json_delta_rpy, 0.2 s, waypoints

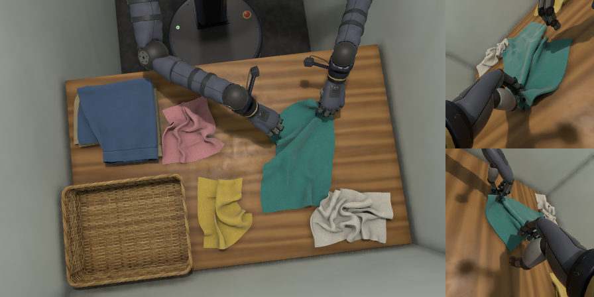R 616 73 79, 4 5 -100, 57 82 6, 55, tips 15 12 124, 21 82 125, 4 82 125, -13 82 122, -27 84 109. L 595 280 34, 8 -2 -100, -97 24 -8, 0, tips 13 -48 120, 22 -59 126, 4 -59 126, -13 -52 121, -28 -54 110. Base. Camera 784 -112 1169, -9 2 -100, 19 98 0

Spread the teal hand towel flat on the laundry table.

{"right": {"position": {"x": 22.3, "y": 36.4, "z": -30.0}, "rotation": {"roll": -1.5, "pitch": 0.7, "yaw": 13.6}, "thumb": {"thumb_x": 0.1, "thumb_y": -0.3, "thumb_z": 0.0}, "index": {"index_x": -0.3, "index_y": 0.7, "index_z": 0.2}, "middle": {"middle_x": 0.0, "middle_y": 0.0, "middle_z": 0.2}, "ring": {"ring_x": 0.0, "ring_y": -0.2, "ring_z": 0.0}, "little": {"little_x": 0.0, "little_y": -0.3, "little_z": 0.0}}, "left": {"position": {"x": 0.7, "y": 0.7, "z": -0.4}, "rotation": {"roll": -0.2, "pitch": -0.1, "yaw": 0.0}, "grip": 0.01, "thumb": {"thumb_x": 8.2, "thumb_y": -31.9, "thumb_z": -21.0}, "index": {"index_x": -2.2, "index_y": 24.5, "index_z": -11.4}, "middle": {"middle_x": 0.9, "middle_y": 14.5, "middle_z": -7.3}, "ring": {"ring_x": 0.2, "ring_y": 0.5, "ring_z": 0.6}, "little": {"little_x": 0.1, "little_y": -0.9, "little_z": 0.0}}, "base": {"forward": -0.4, "left": 0.0, "turn_left": -0.1}}
